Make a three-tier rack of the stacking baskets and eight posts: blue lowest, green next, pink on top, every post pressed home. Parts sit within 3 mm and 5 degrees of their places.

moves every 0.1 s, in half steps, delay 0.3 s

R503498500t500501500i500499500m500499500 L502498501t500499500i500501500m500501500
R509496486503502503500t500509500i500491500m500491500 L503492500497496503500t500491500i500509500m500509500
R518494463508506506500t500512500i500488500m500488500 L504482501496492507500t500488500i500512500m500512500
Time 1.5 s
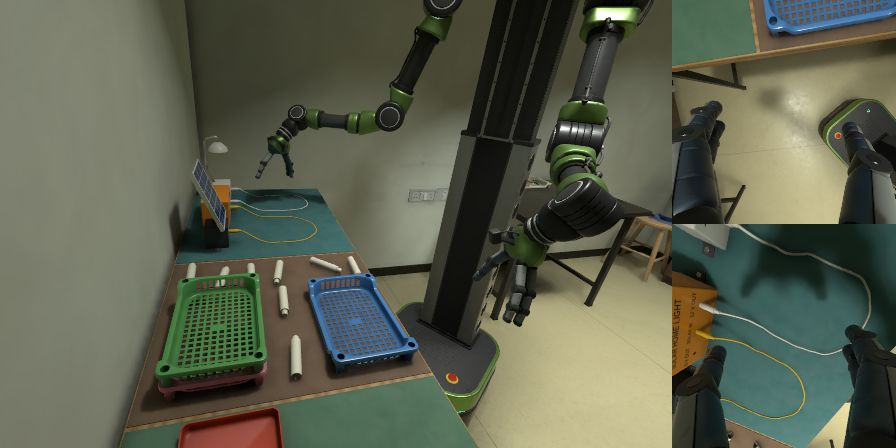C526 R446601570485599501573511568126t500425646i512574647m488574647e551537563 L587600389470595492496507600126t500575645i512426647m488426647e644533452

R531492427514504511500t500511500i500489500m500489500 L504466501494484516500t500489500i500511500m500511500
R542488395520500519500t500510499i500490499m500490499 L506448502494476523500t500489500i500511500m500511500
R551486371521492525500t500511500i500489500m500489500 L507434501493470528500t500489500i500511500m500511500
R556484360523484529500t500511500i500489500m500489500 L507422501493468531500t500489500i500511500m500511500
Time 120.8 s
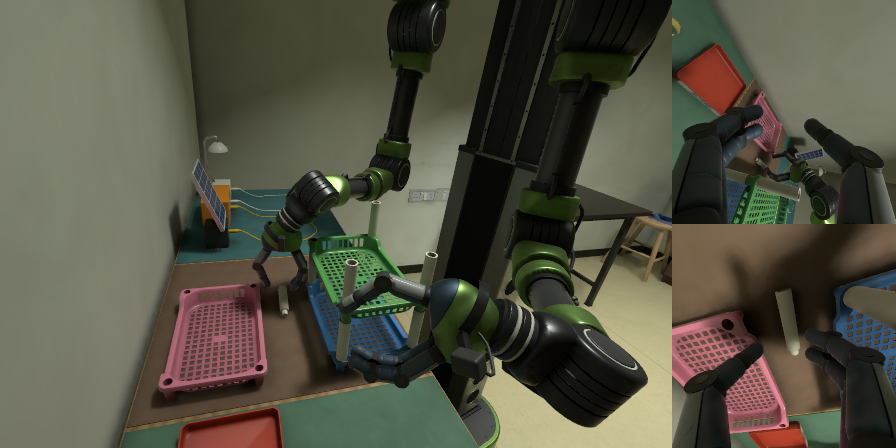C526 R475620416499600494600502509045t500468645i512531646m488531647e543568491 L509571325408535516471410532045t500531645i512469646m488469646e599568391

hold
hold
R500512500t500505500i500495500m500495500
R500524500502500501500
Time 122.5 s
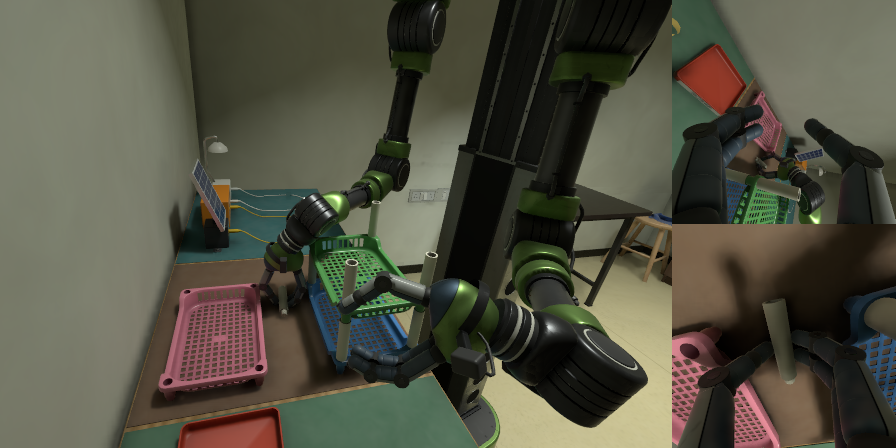C526 R476632416501600497599500510018t500481645i512516647m488517647e543568490 L509571325408535516471410532045t500531645i512469646m488469646e599568391

Rt500527487i500481491m500479491
R502494501t500525488
R501488503
R499476502496502499500t500523489
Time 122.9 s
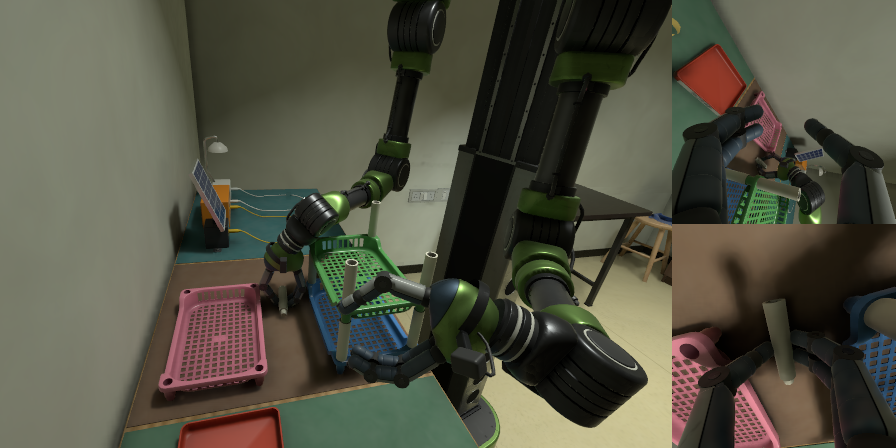C526 R476632416501600497599500510015t500482645i512514646m488515646e543568490 L509571325408535516471410532045t500531645i512469646m488469646e599568390

R497468501494506498500
R493464502486514493500
R487464502477524486500
R482464504472530482500
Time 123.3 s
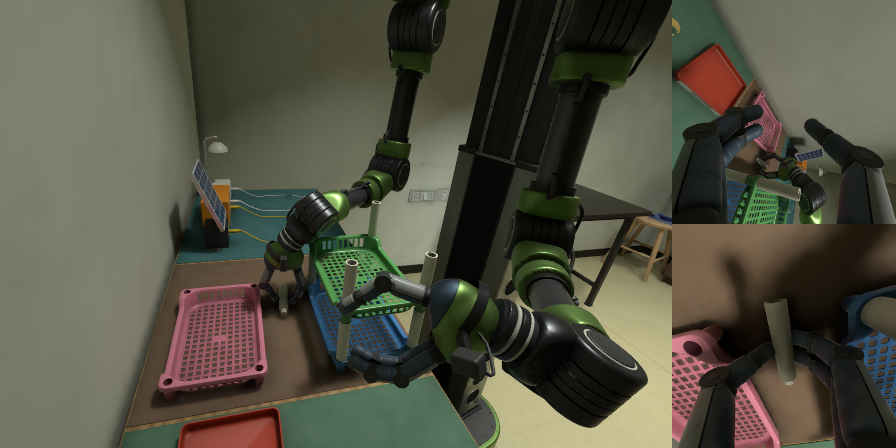C526 R476631416500600497599500510014t500484644i512514646m488515646e543568490 L509571325408535516471410532045t500531645i512469646m488469646e599568390

R480464503469534481500
R480464503467536480500
R482464504467536480500
R484464503467536478500
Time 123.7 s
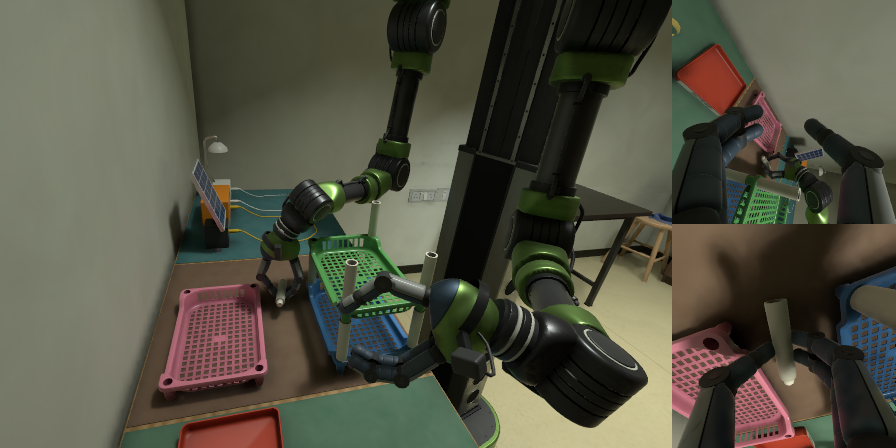C526 R474625416506599487600494500014t500484644i512514646m488515646e543568491 L509571325408535516471410532045t500531645i512469646m488469646e599568391

R484464503467536478500
R484464503467534478500
R483464505467534478500
R483464505466534475500
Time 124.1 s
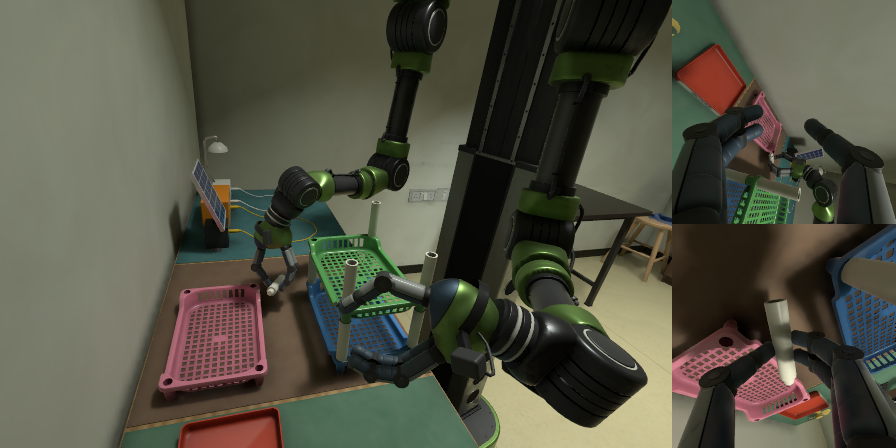C526 R471619416512594468597482483014t500484644i512514646m488515646e542568492 L509571325408535516471410532045t500531645i512469646m488469646e599568390

R483462505466534475500
R486462504466534475500
R486462504466532475500
R488462504467532474500
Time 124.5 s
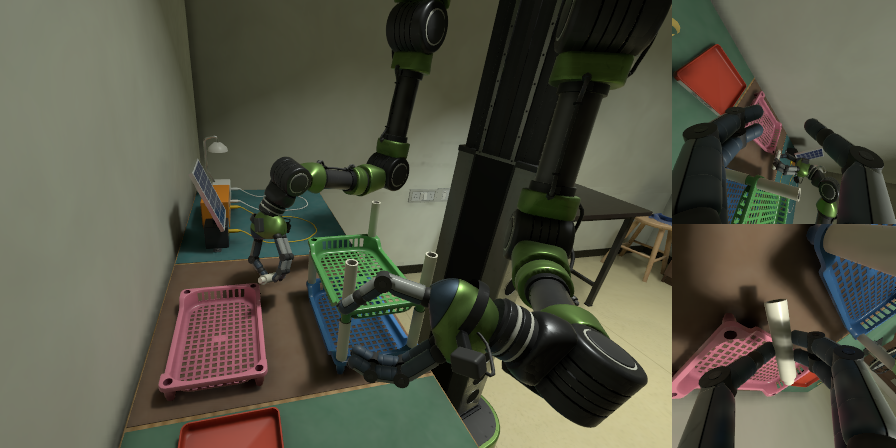C526 R469613415515585449589466470014t500484644i512514646m488515646e542568493 L509571325408535516471410532045t500531645i512469646m488469646e599568391

R488462504467532474500i500480490
R488462504468532472500
R490462505469528474500
R492472504477520481500
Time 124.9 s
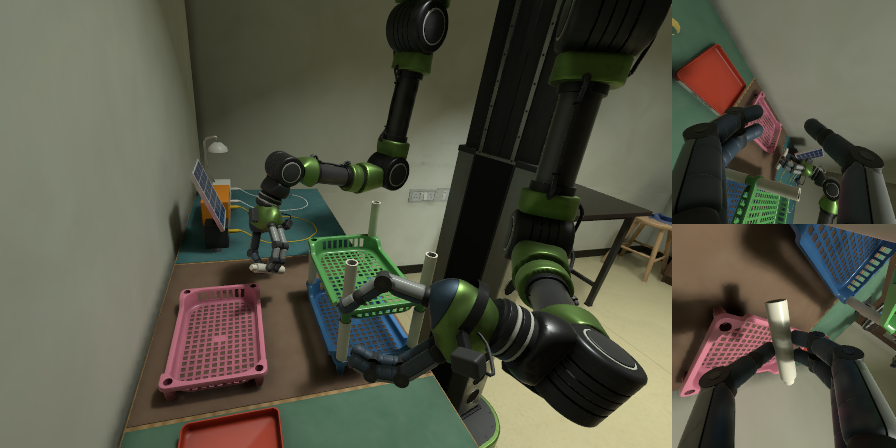C526 R466607415516572432577448463014t500484644i512514646m488515646e542568495 L509571325408535516471410532045t500531645i512469646m488469646e599568391

R497482503487512489500
R499492502
hold
hold
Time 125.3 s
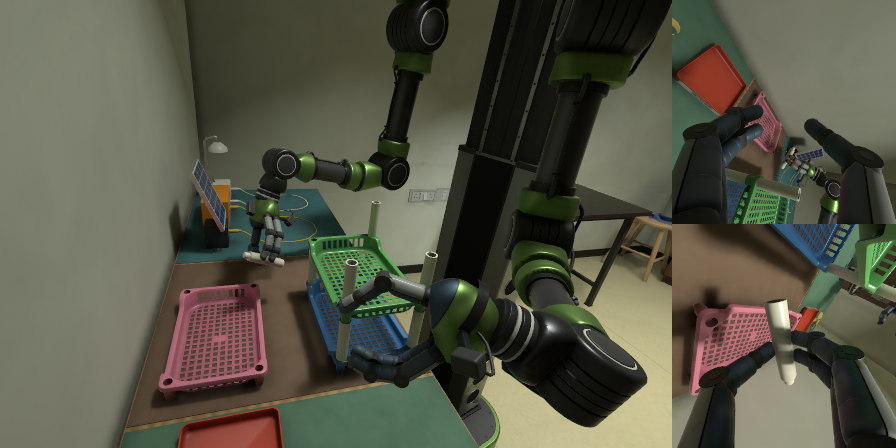C526 R465602415513557419562432461014t500483644i512514646m488515646e543569496 L509571325408535516471410532045t500531645i512469646m488469646e599568391

hold
R499488504490508492500
R496476505479518482500
R494466504471524475500
R494462504468528472500
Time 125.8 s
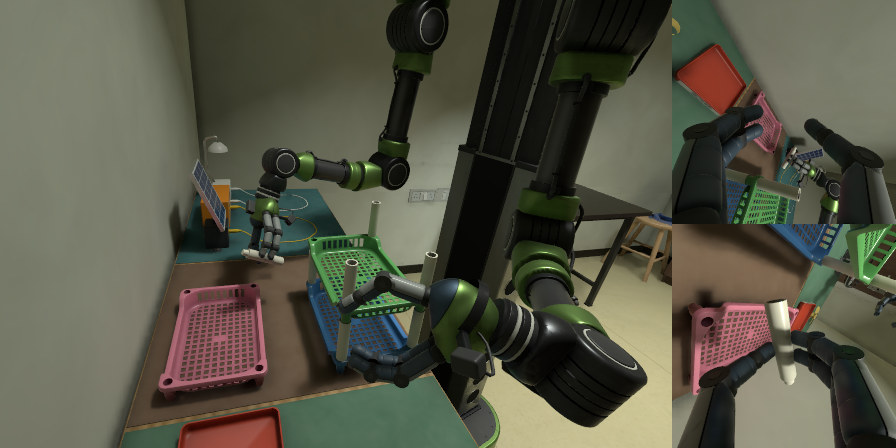C526 R464601415512555418560429462014t500483644i512514646m488515646e543569496 L509571325408535516471410532045t500531645i512469646m488469646e599568391

R496462505466528469500
R498460506466526469500
R497460508467526467500
R500460506467524467500
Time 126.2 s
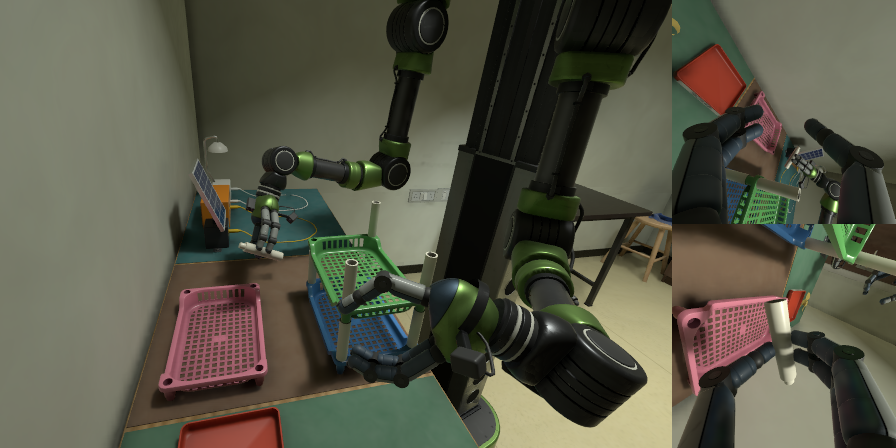C526 R463596415508543410547419465014t500483644i512514646m488515646e544569497 L509571325408535516471410532045t500531645i512469646m488469646e599568391

R500460506467524467500
R502462507467524467500
R504460508468524465500
R506462508468522465500
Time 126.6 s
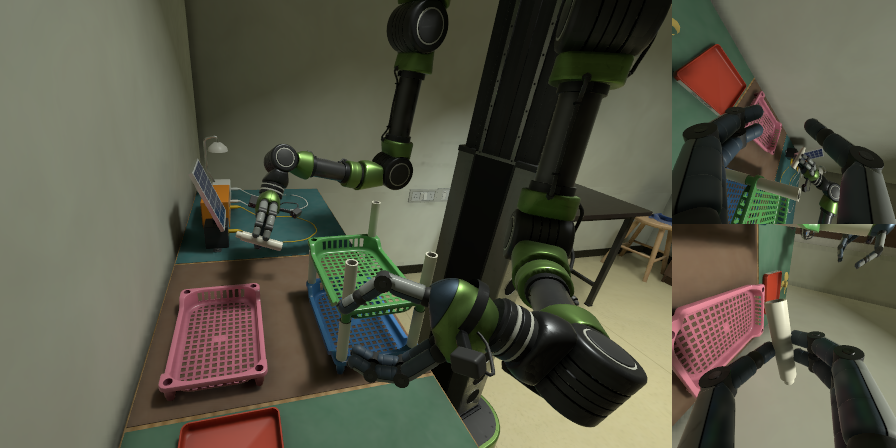C526 R462590416501526403527407475014t500483644i512514646m488515646e546569498 L509571325408535516471410532045t500531645i512469646m488469646e599568390

R508462507466522463500
R510462508466520463500
R510462508466520463500
R512462508466518463500
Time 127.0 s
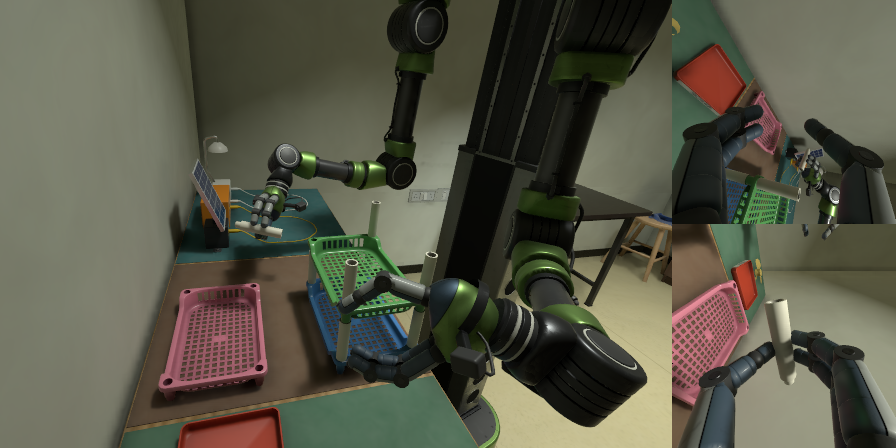C526 R463583417491510401507401490014t500483644i512514646m488515646e550569499 L509571325408535516471410532045t500531645i512469646m488469646e599568390

R514464509468518463500
R518464510469518462500
R519466511469516462500
R521466512468516459500
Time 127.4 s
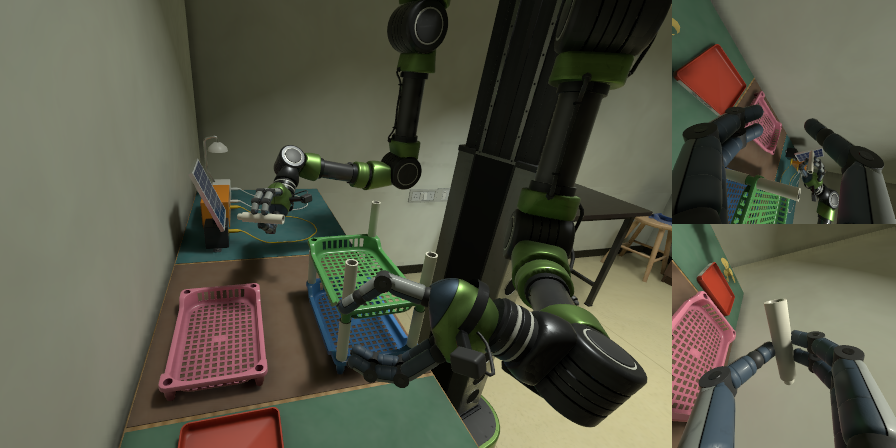C526 R464577418480495402486401508014t500483644i512514646m488515646e554569501 L509571325408535516471410532045t500531645i512469646m488469646e599568390

R523470512468514459500
R525470513470514460500
R527472514470512458500
R529474514470512458500
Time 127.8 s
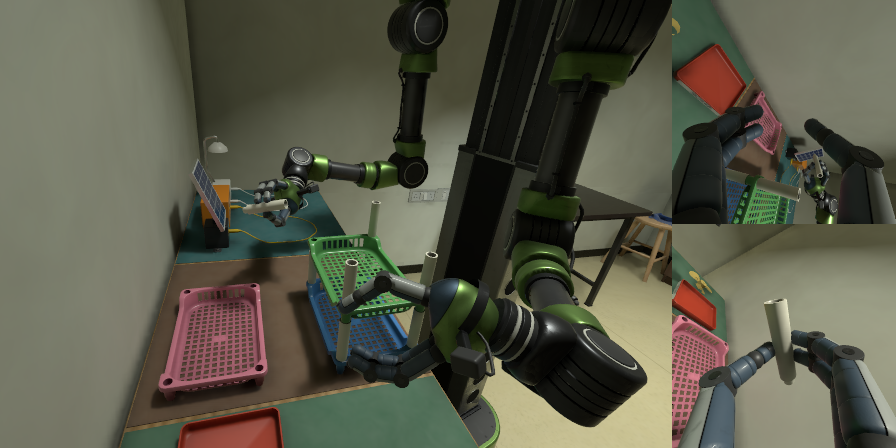C526 R466572419469485406467409526014t500483644i512514646m488515646e560568502 L509571325408535516471410532045t500531645i512469646m488469646e599568390

R531478513471510456500
R535480514473510457500
R537484515473508457500
R539488516474508455500
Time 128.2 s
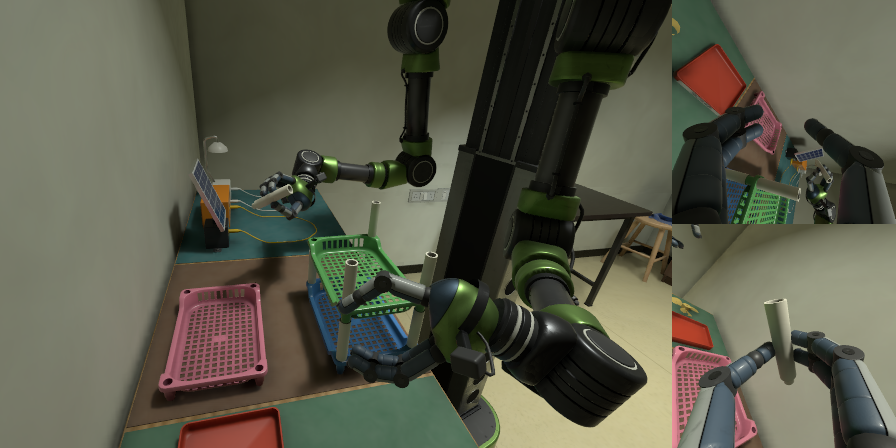C526 R469567421458479412450424542014t500483644i512514646m488515646e566567505 L509571325408535516471410532045t500531645i512469646m488469646e599568390

R541494516476506453500
R543498515476506453500
R547504517479506452500
R549512517481506453500
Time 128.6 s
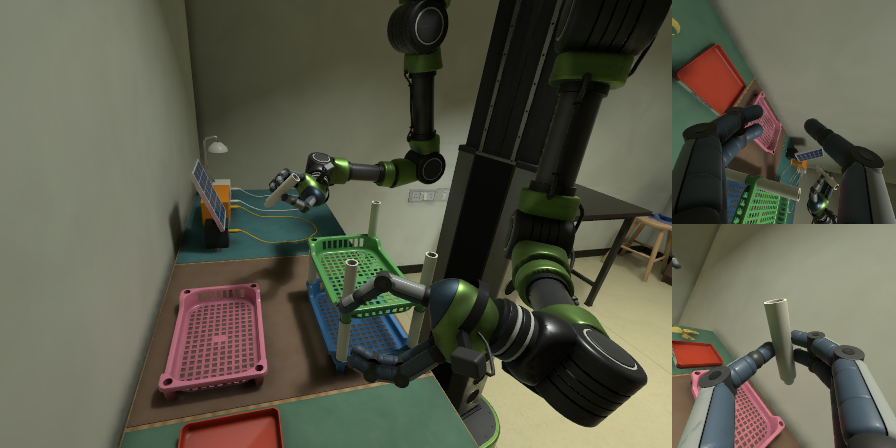C526 R475565423448478417437445555014t500483644i512514646m488515646e574565508 L509571325408535516471410532045t500531645i512469646m488469646e599568390

R551522518483504452500
R553532517484504450500
R555546517488502449500
R554558515490502450500
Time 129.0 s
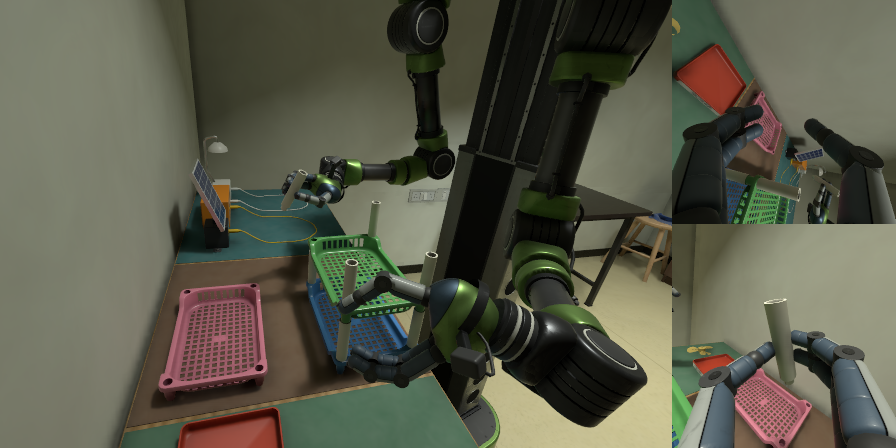C526 R481565426440484422427470562014t500483644i512514646m488515646e582562512 L509571325408535516471410532045t500531645i512469646m488469646e599568390

R544564513495502460500
R533562509497500471500
R519546507t500522490i500479490
R509526503499500491500
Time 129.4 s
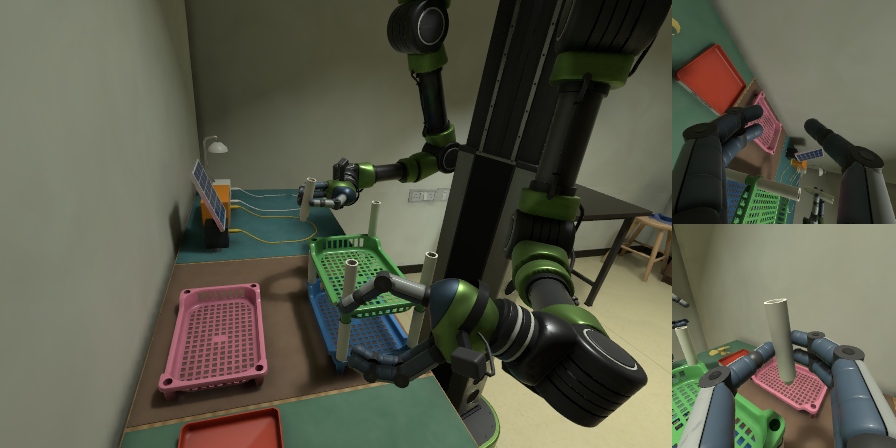C526 R489572428436496424424495565014t500483644i512514646m488515646e589558517 L509571325408535516471410532045t500531645i512469646m488469646e599568390

hold
hold
hold
hold
